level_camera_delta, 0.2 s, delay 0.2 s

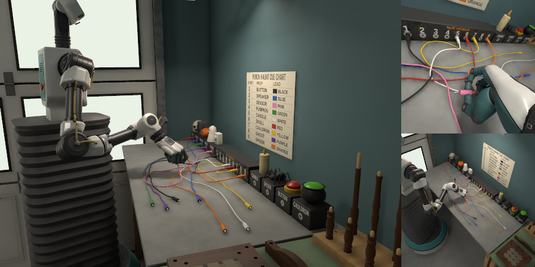R -107 386 1277, 8 97 24, 91 3 -42, 0, tips 17 35 106, 24 55 107, 6 44 63, -10 42 56, -22 42 51. Base. Camera 419, 0 19 98, 100 2 0

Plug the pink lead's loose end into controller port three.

R549499527504535505500t504511494i497491494m500500500r500501500l501499500 B500500500
